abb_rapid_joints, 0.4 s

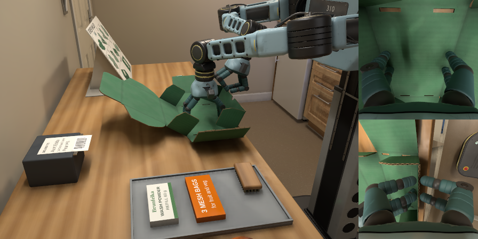R joints 79 29 -91 121 -124 90 91, 420 -38 941, 38 1 -92, -92 -2 -38, 5, tips 19 -10 108, 19 11 108, -19 11 108, -19 -10 108. L joints 89 16 -104 74 -87 76 58, 523 52 895, 0 0 -100, 100 0 0, 107, tips 19 61 131, 19 -62 131, -19 -62 131, -19 61 131. Torso joints 712. Base. Camera 738 911 1322, -14 -89 -44, -99 16 -2
T_ROB_R: MoveAbsJ [79.2,29.0,-90.9,121.1,-123.9,90.2,91.1], vmax, fine, tool0;
T_ROB_R: g_MoveTo 5.2;
T_ROB_R: Set_thumb [18.6,-10.1,107.7];
T_ROB_R: Set_index [18.6,11.2,108.0];
T_ROB_R: Set_middle [-18.6,10.8,108.1];
T_ROB_R: Set_ring [-18.6,-10.3,107.9];
T_ROB_L: MoveAbsJ [89.0,16.4,-104.2,74.4,-87.2,75.7,57.7], vmax, fine, tool0;
T_ROB_L: g_MoveTo 106.7;
T_ROB_L: Set_thumb [18.5,61.0,131.3];
T_ROB_L: Set_index [18.6,-61.9,130.7];
T_ROB_L: Set_middle [-18.6,-62.0,130.6];
T_ROB_L: Set_ring [-18.6,61.0,131.1];
Set_torso [711.5];
Set_base [0.0,0.0,0.0];

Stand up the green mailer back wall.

T_ROB_R: MoveAbsJ [84.5,35.1,-88.5,127.9,-121.1,87.9,75.4], vmax, fine, tool0;
T_ROB_R: g_MoveTo 33.4;
T_ROB_R: Set_thumb [18.6,-24.3,108.6];
T_ROB_R: Set_index [18.6,25.4,109.1];
T_ROB_R: Set_middle [-18.6,25.0,109.2];
T_ROB_R: Set_ring [-18.6,-25.8,108.9];
T_ROB_L: MoveAbsJ [88.1,16.0,-104.6,73.5,-87.4,75.1,57.2], vmax, fine, tool0;
T_ROB_L: g_MoveTo 104.6;
T_ROB_L: Set_thumb [18.4,60.8,131.4];
T_ROB_L: Set_index [18.6,-60.7,131.5];
T_ROB_L: Set_middle [-18.6,-60.5,131.6];
T_ROB_L: Set_ring [-18.6,60.6,131.4];
Set_torso [710.3];
Set_base [0.0,0.2,0.0];
